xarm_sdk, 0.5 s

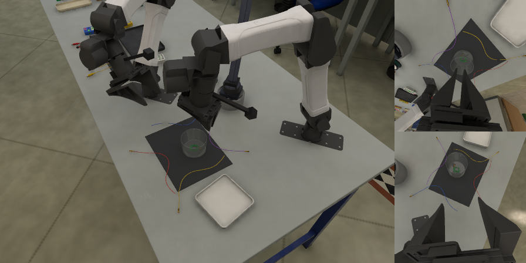R 225 -188 154, 19 53 -83, 98 -7 17, 75. L 259 11 133, -12 -19 -97, 98 -16 -9, 14. Camera 750 179 697, -61 -26 -75, -37 93 -1
right.set_servo_cartesian([225.2, -187.6, 153.7, 168.2, -32.1, 92.0])
right.set_gripper_position(850)
left.set_servo_cartesian([258.6, 10.9, 132.9, -174.5, 11.8, 82.0])
left.set_gripper_position(163)

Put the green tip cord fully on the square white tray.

right.set_servo_cartesian([225.1, -187.6, 153.7, 168.2, -32.1, 92.0])
left.set_servo_cartesian([255.0, -21.9, 84.0, -169.4, 6.8, 66.3])
